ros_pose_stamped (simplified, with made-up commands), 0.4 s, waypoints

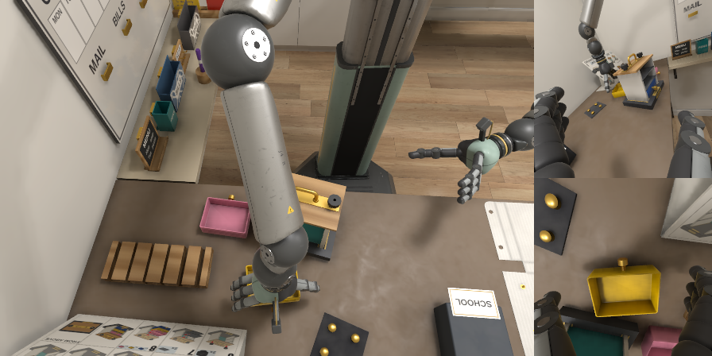R 597 -321 852, 0 -1 -100, 11 -99 1, 126, tips 0 -94 132, 23 92 135, 0 92 135, -23 93 134. L 349 59 972, 36 -93 -12, -85 -27 -44, 126, tips 0 88 138, 23 -86 139, 0 -86 139, -23 -86 140. Base. Camera 764 -311 1661, -51 -3 -86, 0 100 -3
right_pose: {position: {x: 0.5966, y: -0.3211, z: 0.8517}, orientation: {x: 0.999, y: 0.053, z: -0.001, w: 0.007}}
right_gripper: {position: 0.1261}
right_thumb: {thumb_x: 0.0000, thumb_y: -0.0944, thumb_z: 0.1323}
right_index: {index_x: 0.0230, index_y: 0.0921, index_z: 0.1348}
right_middle: {middle_x: 0.0000, middle_y: 0.0921, middle_z: 0.1348}
right_ring: {ring_x: -0.0230, ring_y: 0.0925, ring_z: 0.1345}
left_pose: {position: {x: 0.3494, y: 0.0586, z: 0.9723}, orientation: {x: 0.503, y: -0.555, z: 0.618, w: 0.240}}
left_gripper: {position: 0.1261}
left_thumb: {thumb_x: 0.0000, thumb_y: 0.0875, thumb_z: 0.1377}
left_index: {index_x: 0.0230, index_y: -0.0855, index_z: 0.1392}
left_middle: {middle_x: 0.0000, middle_y: -0.0862, middle_z: 0.1394}
left_ring: {ring_x: -0.0230, ring_y: -0.0856, ring_z: 0.1396}
base: {forward: 0.0000, left: 0.0000, turn_left: 0.000}

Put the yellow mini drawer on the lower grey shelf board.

right_pose: {position: {x: 0.5939, y: -0.3218, z: 0.8182}, orientation: {x: 0.999, y: 0.048, z: 0.001, w: 0.003}}
right_thumb: {thumb_x: 0.0000, thumb_y: -0.0773, thumb_z: 0.1439}
right_index: {index_x: 0.0230, index_y: 0.0739, index_z: 0.1465}
right_middle: {middle_x: 0.0000, middle_y: 0.0739, middle_z: 0.1465}
right_ring: {ring_x: -0.0230, ring_y: 0.0744, ring_z: 0.1461}
left_pose: {position: {x: 0.3495, y: 0.0585, z: 0.9723}, orientation: {x: 0.503, y: -0.555, z: 0.618, w: 0.240}}
left_index: {index_x: 0.0230, index_y: -0.0856, index_z: 0.1391}
left_middle: {middle_x: 0.0000, middle_y: -0.0858, middle_z: 0.1391}
left_ring: {ring_x: -0.0230, ring_y: -0.0858, ring_z: 0.1391}
base: {forward: 0.0000, left: 0.0001, turn_left: 0.000}
